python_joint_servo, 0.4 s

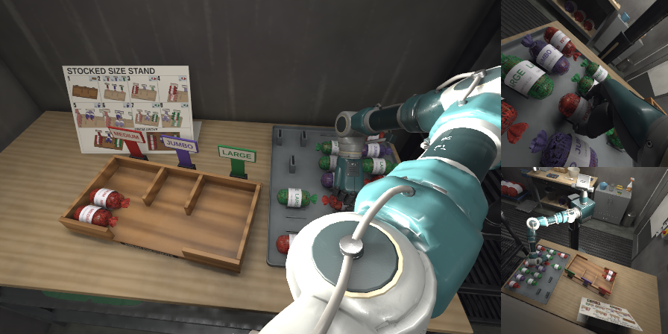R joints 70 106 -116 79 122 -82 -162, 104 -575 862, -1 0 -100, -52 86 0, 32, tips 15 14 124, 15 79 126, 6 44 71, -10 40 63, -21 40 56. Torso joints 754. Base. Head -55 48. Camera 95 -72 1473, 38 -54 -75, -82 -57 0
arm.servo_j([1.223, 1.844, -2.024, 1.376, 2.121, -1.440, -2.827])
arm.gripper.move(0.032)
arm.move_thumb(0.015, 0.014, 0.124)
arm.move_index(0.015, 0.079, 0.126)
arm.move_middle(0.006, 0.044, 0.071)
arm.move_ring(-0.010, 0.040, 0.063)
arm.move_little(-0.021, 0.040, 0.056)
torso.move(0.754)
base.move(0.000, 0.000, 0.000)
head.move(-0.960, 0.838)

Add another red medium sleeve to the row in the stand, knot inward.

arm.servo_j([1.261, 1.892, -1.979, 1.410, 2.079, -1.505, -2.789])
arm.gripper.move(0.017)
arm.move_thumb(0.016, 0.033, 0.121)
arm.move_index(0.017, 0.061, 0.123)
arm.move_middle(0.006, 0.044, 0.067)
arm.move_ring(-0.010, 0.040, 0.059)
arm.move_little(-0.021, 0.040, 0.053)
torso.move(0.753)
head.move(-0.958, 0.837)
